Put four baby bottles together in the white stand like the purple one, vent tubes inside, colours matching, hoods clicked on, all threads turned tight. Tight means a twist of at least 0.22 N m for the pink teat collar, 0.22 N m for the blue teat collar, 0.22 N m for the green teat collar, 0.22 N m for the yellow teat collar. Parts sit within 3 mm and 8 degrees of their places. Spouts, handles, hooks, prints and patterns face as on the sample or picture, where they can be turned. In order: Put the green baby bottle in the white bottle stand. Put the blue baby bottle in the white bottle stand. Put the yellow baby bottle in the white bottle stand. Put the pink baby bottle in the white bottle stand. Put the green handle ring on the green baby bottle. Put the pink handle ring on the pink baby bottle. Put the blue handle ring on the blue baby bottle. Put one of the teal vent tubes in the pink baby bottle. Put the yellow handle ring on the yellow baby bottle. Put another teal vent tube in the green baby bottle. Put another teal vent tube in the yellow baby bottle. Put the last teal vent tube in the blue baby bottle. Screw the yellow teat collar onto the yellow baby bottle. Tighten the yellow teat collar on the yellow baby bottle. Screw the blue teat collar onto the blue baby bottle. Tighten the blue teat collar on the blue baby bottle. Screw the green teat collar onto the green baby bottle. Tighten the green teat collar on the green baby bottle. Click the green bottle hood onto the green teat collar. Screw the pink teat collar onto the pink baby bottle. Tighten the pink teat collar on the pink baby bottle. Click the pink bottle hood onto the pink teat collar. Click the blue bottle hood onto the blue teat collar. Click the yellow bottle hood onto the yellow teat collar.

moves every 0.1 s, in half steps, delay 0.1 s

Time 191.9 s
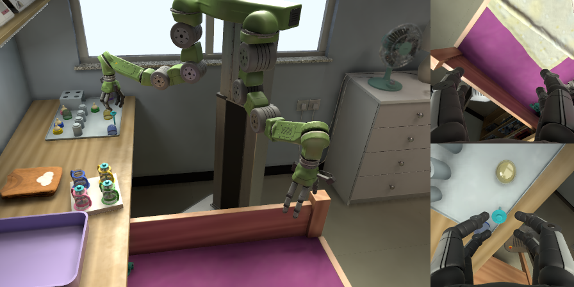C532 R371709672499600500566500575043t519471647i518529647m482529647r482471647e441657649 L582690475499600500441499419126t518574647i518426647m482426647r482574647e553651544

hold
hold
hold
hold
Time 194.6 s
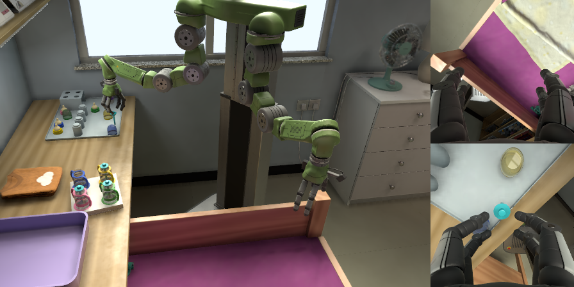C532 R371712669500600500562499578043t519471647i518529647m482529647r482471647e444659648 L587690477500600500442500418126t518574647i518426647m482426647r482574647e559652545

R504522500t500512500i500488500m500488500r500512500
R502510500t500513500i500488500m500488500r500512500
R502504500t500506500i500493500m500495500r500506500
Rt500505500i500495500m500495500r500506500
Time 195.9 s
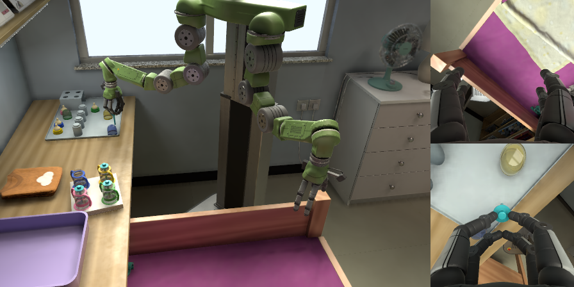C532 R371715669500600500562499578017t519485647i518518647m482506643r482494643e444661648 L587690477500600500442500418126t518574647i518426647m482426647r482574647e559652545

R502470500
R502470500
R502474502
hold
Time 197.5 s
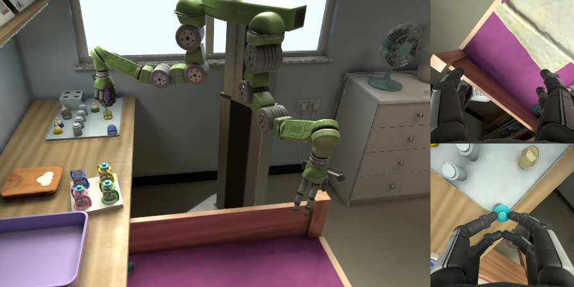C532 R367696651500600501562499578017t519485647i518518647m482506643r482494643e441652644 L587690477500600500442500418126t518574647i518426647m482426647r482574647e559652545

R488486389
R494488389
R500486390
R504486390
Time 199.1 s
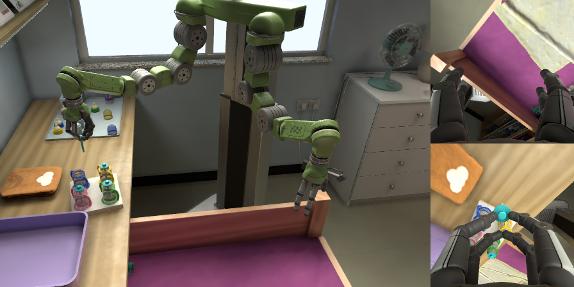C532 R370685554501600501562498578017t519485647i518518647m482506643r482494643e428643602 L587690477500600500442500418126t518574647i518426647m482426647r482574647e559652545

R507492402
R504504422
R502516444
R500520468
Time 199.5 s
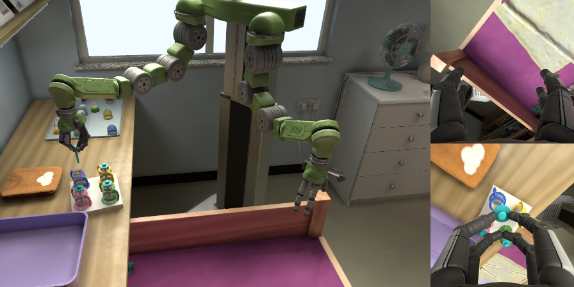C532 R371684536501600501562498578017t519485647i518518647m482506643r482494643e424636589 L587690477500600500442500418126t518574647i518426647m482426647r482574647e559652545

R501518486
R500510498
R500502504498500502500
hold
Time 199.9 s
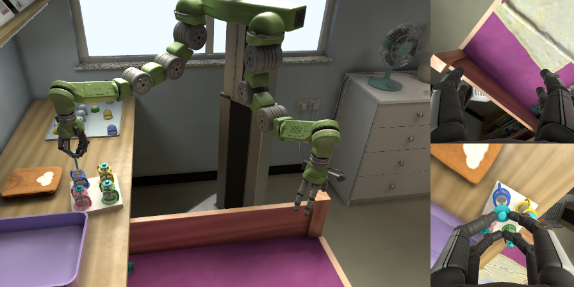C532 R371688530501600501562499578017t519485647i518518647m482506643r482494643e424635586 L587690477500600500442500418126t518574647i518426647m482426647r482574647e559652545

hold
hold
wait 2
R500498506
hold
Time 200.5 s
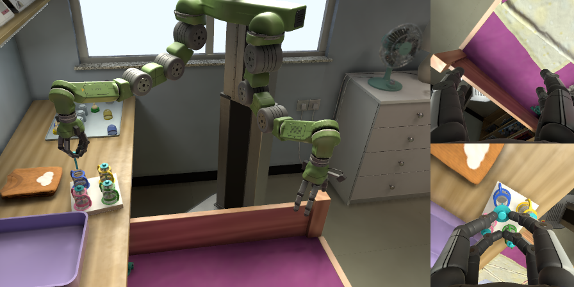C532 R371688531500600500562500578017t519485647i518518647m482506643r482494643e424636586 L587690477500600500442500418126t518574647i518426647m482426647r482574647e559652545

hold
hold
R500506502
R500512502
R500516502
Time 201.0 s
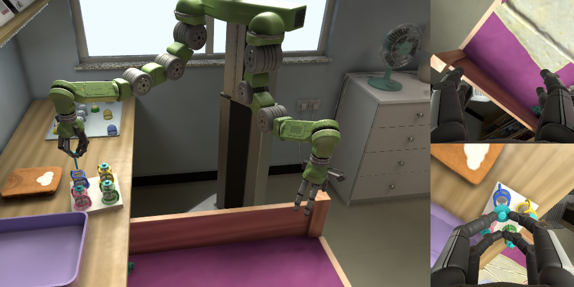C532 R371688531500600500562500578017t519485647i518518647m482506643r482494643e424636586 L587690477500600500442500418126t518574647i518426647m482426647r482574647e559652545

R500518502
R500534504
R502550504
R502560504
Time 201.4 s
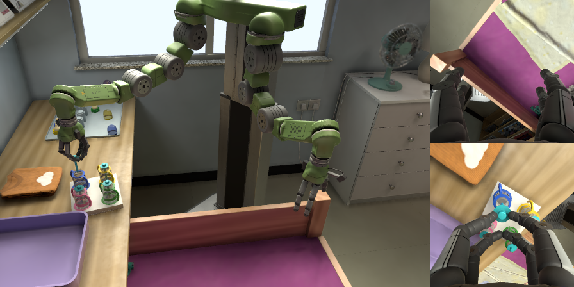C532 R371694531500600500562500578017t519485647i518518647m482506643r482494643e424638586 L587690477500600500442500418126t518574647i518426647m482426647r482574647e559652545

R502558502
R500544502
R502528502
R500516504
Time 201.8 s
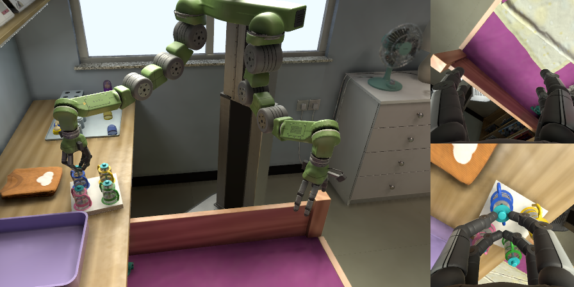C532 R371706531500600501562499578017t519485647i518518647m482506643r482494643e424641586 L587690477500600500442500418126t518574647i518426647m482426647r482574647e559652545

R502512504
hold
hold
hold
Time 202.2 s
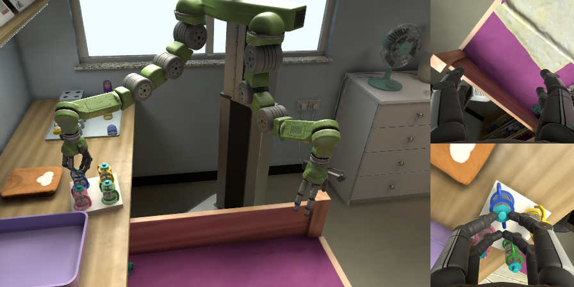C532 R371708531500600500562500578017t519485647i518518647m482506643r482494643e424642586 L587690477500600500442500418126t518574647i518426647m482426647r482574647e559652545

hold
R502502502t500507496i500488495m500499499r500501499
R502504502t500493500i500503499m500514503r500486503
Rt500478500i500519500m500530504r500470504
R500500504t500474500i500525500m500534503r500466503
R500490504t500474500i500524500r500474501
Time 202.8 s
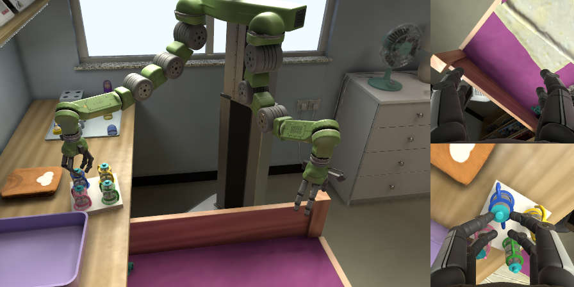C532 R371709531500600500562500578035t519474647i518525647m482523647r482477647e425642586 L587690477500600500442500418126t518574647i518426647m482426647r482574647e559652545

R499478508t500481499i500513500
R499458516t500494500i500505500
R498446530500502500500t500502500i500501500
R493456564500506500500
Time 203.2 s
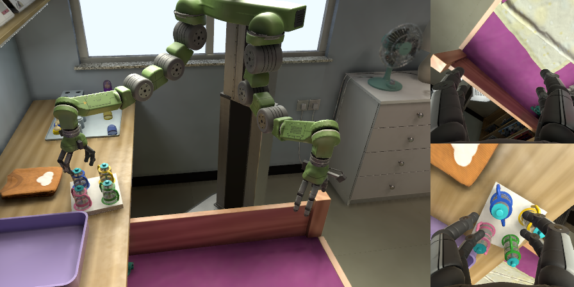C532 R371703533500600500562500578074t519453646i518543647m482542647r482458647e425642587 L587690477500600500442500418126t518574647i518426647m482426647r482574647e559652545

R491476594500508498500
R488494611500508498500t500502500
R485502617500508498500
R485508619502510498500
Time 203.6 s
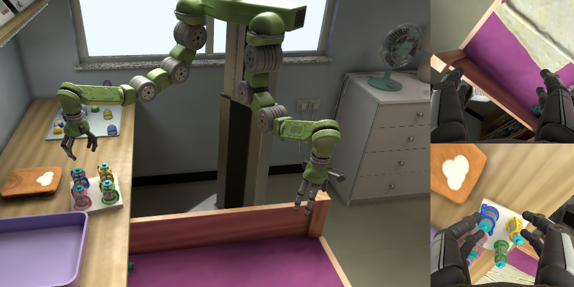C532 R368698552500600499567501575070t519457646i518543647m482542647r482458647e427649598 L587690477500600500442500418126t518574647i518426647m482426647r482574647e559652545

R487512617502510500500
R487512615502510500500
R487512617502510498500
R485512617502508498500
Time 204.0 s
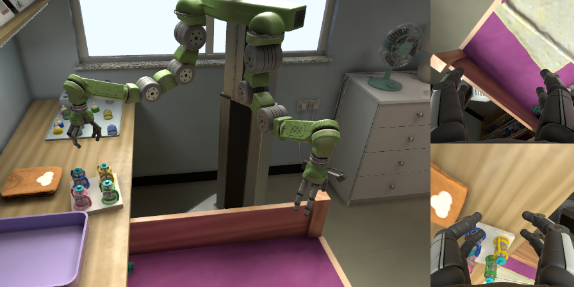C532 R365700576500600499572501569069t519458646i518543647m482542647r482458647e430656612 L587690477500600500442500418126t518574647i518426647m482426647r482574647e559652545

R485512615502508500500
R487512615502510500500
R487512615500510500500
R487512613500510500500
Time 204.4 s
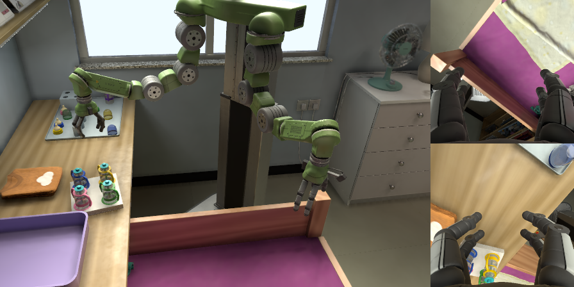C532 R362703601500600500577500564069t519458646i518543647m482542647r482458647e432659623 L587690477500600500442500418126t518574647i518426647m482426647r482574647e559652545

R487512613502510498500
R488510611502508498500
R488512607502508500500
R489514591502508502500
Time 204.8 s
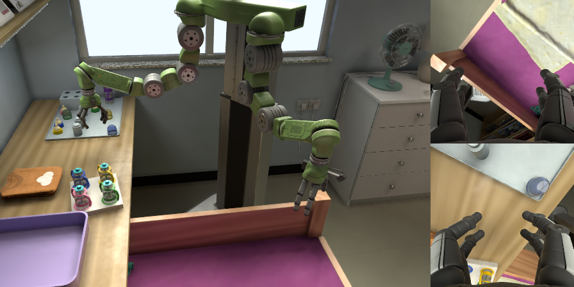C532 R358706624501600500581500559069t519458646i518543647m482542647r482458647e433661633 L587690477500600500442500418126t518574647i518426647m482426647r482574647e559652545

R493516572500506500500
R496516548500504500500
R498514526
R499508512
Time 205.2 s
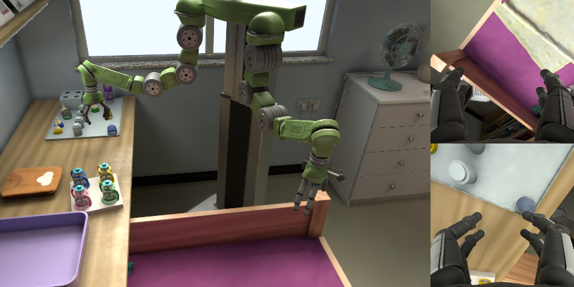C532 R357709637501600499583500556069t519458646i518543647m482542647r482458647e432662639 L587690478500600500442500418126t518574647i518426647m482426647r482574647e559652545

hold
hold
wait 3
R502498498
hold
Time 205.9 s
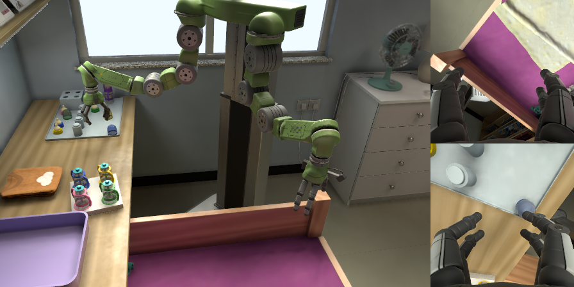C532 R357710639500600500583500556069t519458646i518543647m482542647r482458647e432662639 L587690477500600500442500418126t518574647i518426647m482426647r482574647e559652545

hold
hold
B502498500
B507490500
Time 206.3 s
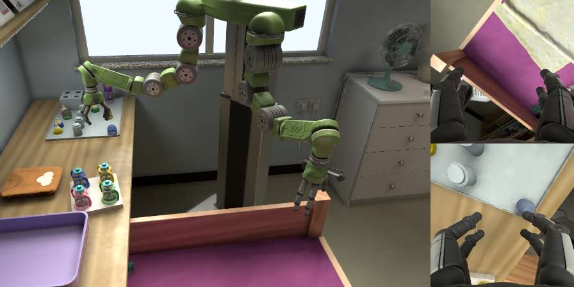C532 R357710638500600500583500556069t519458646i518543647m482542647r482458647e432662639 L587690477500600500442500418126t518574647i518426647m482426647r482574647e559652545

B514478500
B522467500
B529459500
B533452500
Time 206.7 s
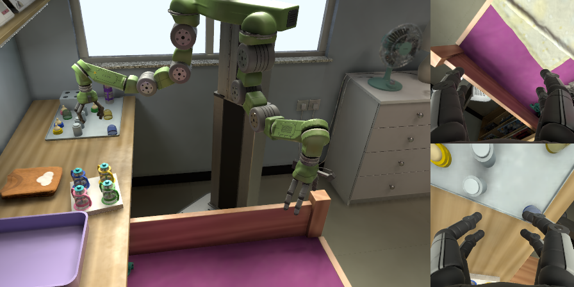C532 R349709639499600500583501556069t519458646i518543647m482542647r482458647e422662640 L579690479499600500443499418126t518574647i518426647m482426647r482574647e549652547

B535448500
B536448500
B534450500
R506496500 B531455500
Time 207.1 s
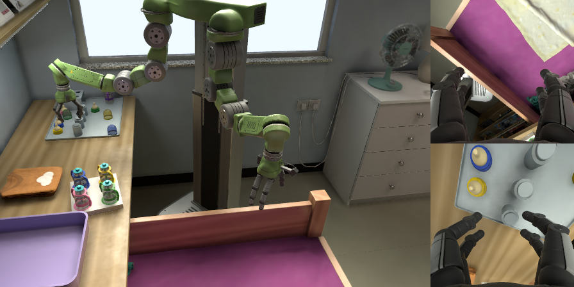C532 R318710644500600500583500556069t519458646i518543647m482542647r482458647e397662644 L548689483500600500442500418126t518574647i518426647m482426647r482574647e524652550

B526462500
B520471500
B513481500
hold
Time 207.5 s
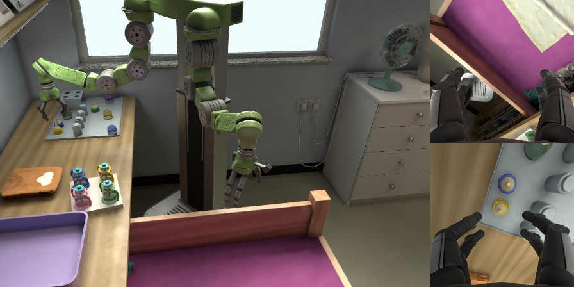C532 R299711647501600500583500556069t519458646i518543647m482542647r482458647e377662647 L529689486500600500442500418126t518574647i518426647m482426647r482574647e504652553

hold
hold
R504498500500496500500 B501499500
R498508502500492500500
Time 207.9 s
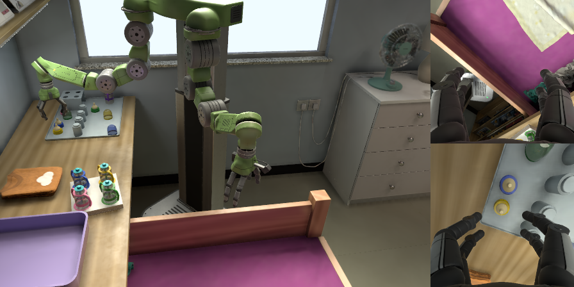C532 R300709646500600500583500556069t519458646i518543647m482542647r482458647e375662647 L530690486500600500443500418126t518574647i518426647m482426647r482574647e502652553

R494516502500484500500
R496520502500476500500
R504520502500470500500
R510522503500466500500
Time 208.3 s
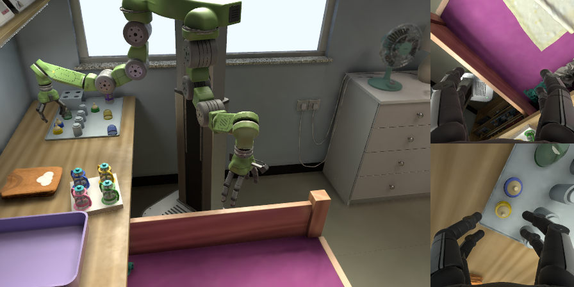C532 R298713647500600500574500567069t519458646i518543647m482542647r482458647e374663647 L528689486500600500442500418126t518574647i518426647m482426647r482574647e501652553

R508522501500468500500
R504520502500474500500
R502514502498482502500
R500508502500488502500
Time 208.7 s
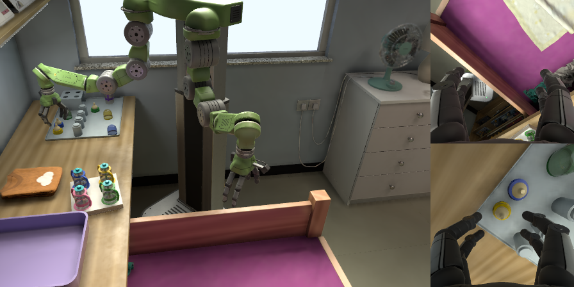C532 R299718647501600500558500581069t519458646i518543647m482542647r482458647e375664647 L529690486500600500442500418126t518574647i518426647m482426647r482574647e501652553

R502502500500494500500
R502498500
hold
hold
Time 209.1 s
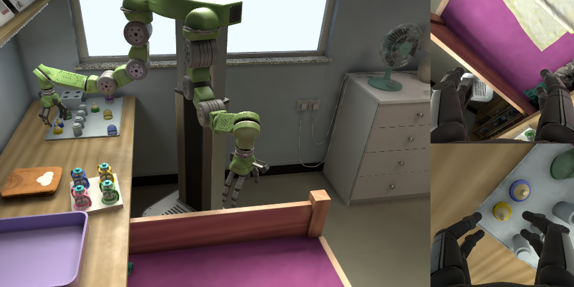C532 R299719647501600500555500584069t519458646i518543647m482542647r482458647e376664647 L529690486500600500442500418126t518574647i518426647m482426647r482574647e501652553

R500530502t500503500i500497500m500497500r500503500
R498558502t500508500i500492500m500492500r500508500
R498568502t500512500i500488500m500488500r500512500
R498558502t500512500i500488500m500488500r500512500
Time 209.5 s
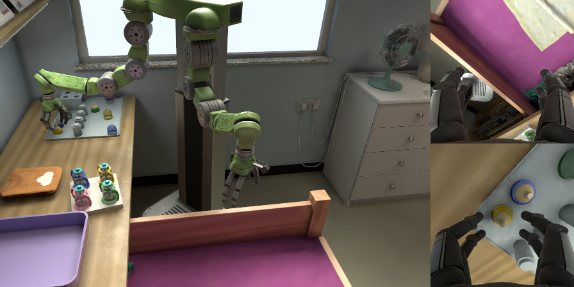C532 R299726647501600500555500583060t519462647i518539647m482538647r482462647e375666647 L529690486500600500442500418126t518574647i518426647m482426647r482574647e501652553

R502540502t500512500i500488500m500488500r500512500
R502518502t500512500i500488500m500488500r500512500
Rt500512500i500488500m500488500r500513500
Rt500502499i500497499m500497499r500504499
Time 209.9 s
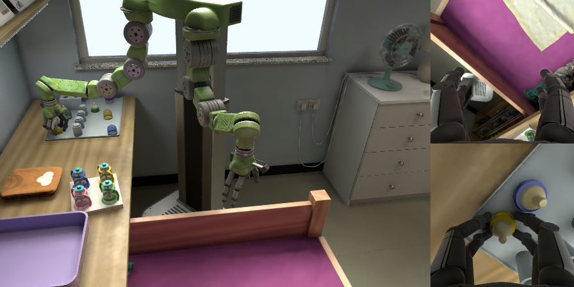C532 R299733647501600500555500583034t519476647i518526647m482525647r482475647e375668647 L529690486500600500442500418126t518574647i518426647m482426647r482574647e501652553

Rt500505498i500490497m500492497r500508497
Rt500509496i500484494m500485494r500514494
Rt500507497i500489496m500489496r500510496
Rm500491497
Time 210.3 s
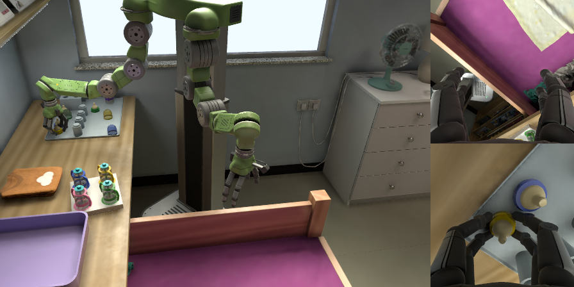C532 R299734647500600500555500583032t519477646i518524646m482523646r482477646e375668647 L529690486500600500442500418126t518574647i518426647m482426647r482574647e501652553

Ri500490497r500509497
hold
R502494500
R502486500
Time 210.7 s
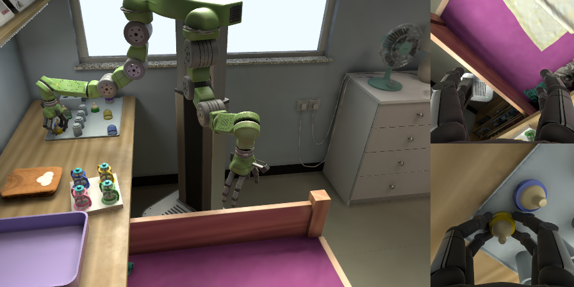C532 R299734647500600500555500583032t519477646i518524646m482523646r482476646e375668647 L529690486500600500442500418126t518574647i518426647m482426647r482574647e501652553

R500476502
R500470502
R502470502
R502476500
